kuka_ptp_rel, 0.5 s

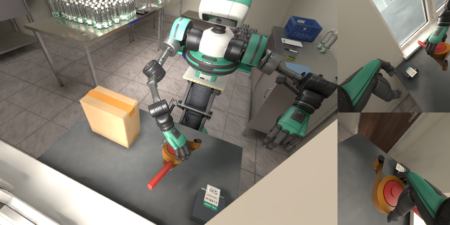R joints 70 7 -51 55 -109 77 130, 596 25 174, 7 -7 -99, 11 99 -7, 96, tips 0 -9 121, 22 108 121, 4 105 123, -14 96 121, -29 81 110. L joints 53 76 -27 108 83 -69 14, 513 332 352, 11 -12 -99, -96 24 -13, 46, tips 15 -16 124, 23 -77 125, 6 -77 125, -10 -41 66, -22 -39 60. Torso joints 292. Base. Camera 971 112 792, -66 -24 -72, -41 91 8

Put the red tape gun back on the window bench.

R: PTP_REL {A1 -5.08, A2 -2.91, A3 -1.84, A4 -9.65, A5 -0.17, A6 -8.62, A7 -8.54}
R: GRIP(86.1)
L: GRIP(46.0)
